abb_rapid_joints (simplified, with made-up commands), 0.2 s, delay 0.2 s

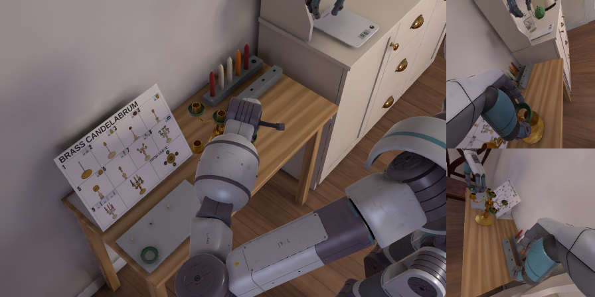R joints 110 77 -101 108 106 -53 -25, 614 -375 404, -1 0 -100, 64 77 -1, 37, tips 22 29 153, 30 87 155, 5 87 155. L joints 57 56 -58 127 59 -60 12, 536 105 278, 4 -2 -100, -61 79 -4, 49, tips 21 -18 153, 30 -87 154, 6 -87 154. Torso joints 551. Base. Camera -68 888 1485, 41 -45 -79, -75 -67 -1
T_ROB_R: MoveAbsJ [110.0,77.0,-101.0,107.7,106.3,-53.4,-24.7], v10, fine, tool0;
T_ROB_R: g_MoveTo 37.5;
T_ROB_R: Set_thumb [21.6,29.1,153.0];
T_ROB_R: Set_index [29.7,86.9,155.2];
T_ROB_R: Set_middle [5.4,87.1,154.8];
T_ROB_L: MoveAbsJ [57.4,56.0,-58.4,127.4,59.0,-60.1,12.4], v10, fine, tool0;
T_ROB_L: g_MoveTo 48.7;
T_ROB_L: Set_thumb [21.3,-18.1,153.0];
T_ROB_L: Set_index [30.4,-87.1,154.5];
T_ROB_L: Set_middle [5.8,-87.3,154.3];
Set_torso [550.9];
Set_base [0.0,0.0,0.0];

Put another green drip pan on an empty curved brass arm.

T_ROB_R: MoveAbsJ [110.0,77.1,-101.0,107.7,106.4,-53.4,-24.8], v10, fine, tool0;
T_ROB_R: Set_thumb [21.4,29.2,153.0];
T_ROB_R: Set_middle [5.4,87.1,154.7];
T_ROB_L: MoveAbsJ [56.1,55.3,-59.0,126.8,57.1,-59.1,12.6], v30, fine, tool0;
T_ROB_L: g_MoveTo 34.0;
T_ROB_L: Set_thumb [22.1,-26.3,152.2];
T_ROB_L: Set_index [30.2,-83.2,153.7];
T_ROB_L: Set_middle [5.9,-84.7,153.6];
